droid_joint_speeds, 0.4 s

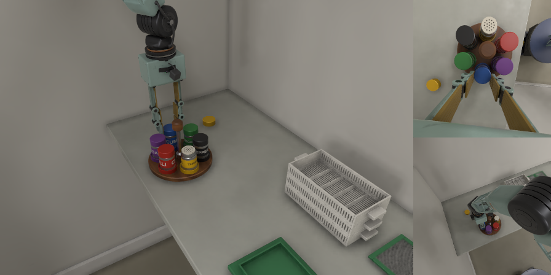R joints -23 46 101 0 33 -65, 757 303 105, 0 -1 -100, -100 4 0, 49. Torso joints 167. Camera 406 -578 694, 40 72 -57, 86 -50 -3

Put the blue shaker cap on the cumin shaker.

[0.00, -0.03, 0.01, 0.02, 0.02, -0.02, 0.63, 0.000]
